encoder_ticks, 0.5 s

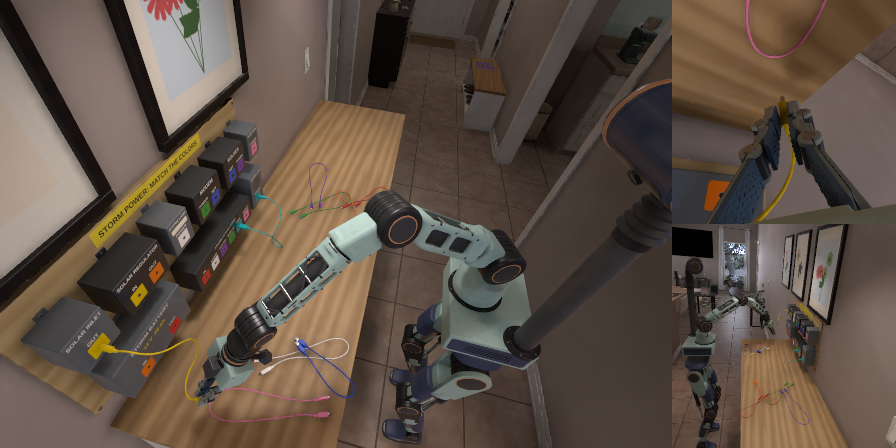R joints -24 55 18 74 -29 22 7, 650 435 117, 42 33 -85, -72 69 -9, 10. Torso joints 443. Base. Camera 335 625 992, 13 -69 -71, -97 -25 7
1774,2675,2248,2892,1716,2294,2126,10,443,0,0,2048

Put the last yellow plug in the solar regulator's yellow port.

1765,2599,2247,2917,1592,2363,1919,0,442,0,0,2048
